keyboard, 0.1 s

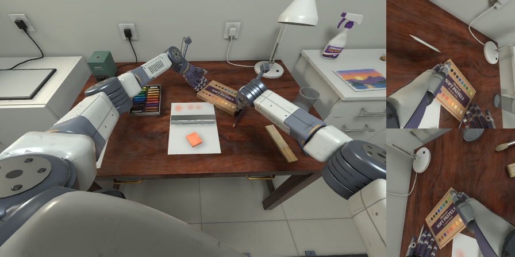R 167 479 604, -54 33 78, 68 72 16, 30, tips 56 104 74, 26 143 96, 5 155 101, -18 146 97, -40 122 86. L 87 480 669, 88 33 -33, 1 -71 -70, 30, tips 55 -104 74, 27 -143 96, 5 -155 100, -17 -146 96, -39 -123 84. Base. Camera 1325, 0 78 63, 100 0 0

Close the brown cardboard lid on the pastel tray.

R> a1 w1 little 0 1 -1 L> d1 s1 x1
